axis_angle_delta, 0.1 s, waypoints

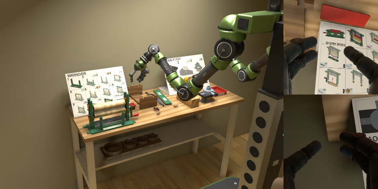R 700 -352 191, 33 0 -95, 0 100 0, 28, tips 0 -23 145, 12 22 146, -12 22 147. L 602 498 232, 30 16 -94, -16 98 12, 41, tips 0 29 146, 12 -29 147, -12 -29 147. Base. Camera -867 1226 840, 81 -43 -40, -46 -89 1

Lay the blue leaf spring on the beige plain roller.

right position: 0.0 0.1 0.0; rotation: -0.59 0.17 0.79 0.9; gripper: 2.8; thumb: 0.0 0.0 0.0; index: 0.0 0.0 0.0; middle: 0.0 0.0 0.0
left position: 0.0 0.1 -0.1; rotation: -0.83 0.42 -0.36 0.6; gripper: 4.2; index: 0.0 0.0 0.0; middle: 0.0 0.0 0.0
base: 0.0 5.5 0.0
